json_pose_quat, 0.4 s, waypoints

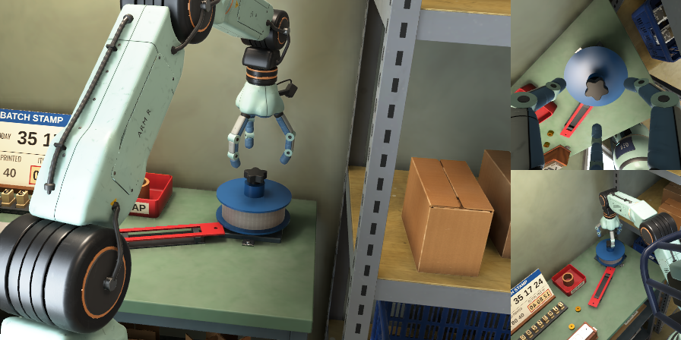R 518 -262 166, 0 0 -100, -98 -21 0, 98, tips 0 -57 147, 49 26 147, -50 31 147. Base. Camera -643 -159 659, 91 -8 -41, -6 -100 5
{"arm": {"position": [0.518, -0.262, 0.166], "rotation": [0.001, -0.777, 0.629, 0.001], "gripper": 0.098, "thumb": [0.000, -0.057, 0.147], "index": [0.049, 0.026, 0.147], "middle": [-0.050, 0.031, 0.147]}, "base": [0.000, 0.000, 0.000]}

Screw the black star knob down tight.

{"arm": {"position": [0.518, -0.262, 0.215], "rotation": [0.001, -0.777, 0.629, 0.002], "gripper": 0.142, "thumb": [0.000, -0.082, 0.147], "index": [0.070, 0.041, 0.147], "middle": [-0.071, 0.041, 0.147]}}
